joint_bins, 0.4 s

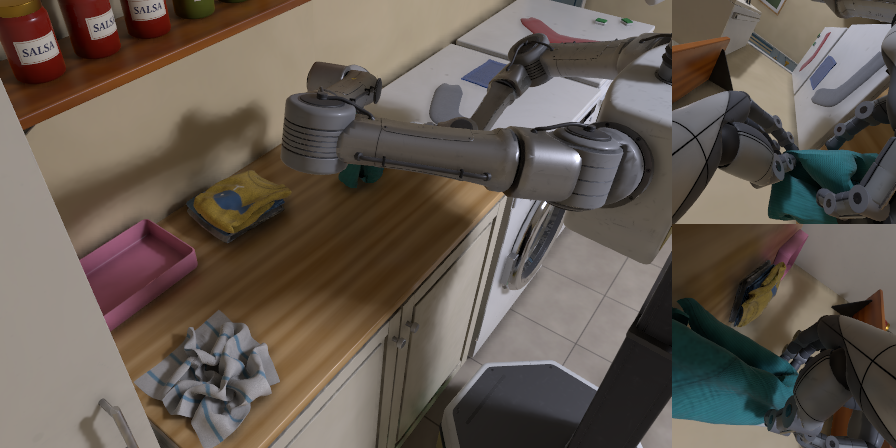R joints 64 32 -95 107 -34 -65 23, 640 65 165, 99 -12 -8, 12 99 0, 56, tips 13 15 134, 25 87 135, 6 88 135, -11 87 132. L joints 86 61 -89 112 92 -13 -21, 678 56 218, 37 -29 -88, -8 93 -35, 0, tips 19 -50 132, 27 -63 136, 5 -61 136, -12 -55 132. Torso joints 766. Base. Camera -101 976 915, 50 -55 -67, -74 -67 0

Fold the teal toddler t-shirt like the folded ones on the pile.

128 127 128 127 128 129 128 63 129 145 125 127 119 126 128 123 126 128 124 128 128 128 128 128 128 128 128 0 128 128 128 128 128 128 128 128 128 128 128 128 128 128 128 128
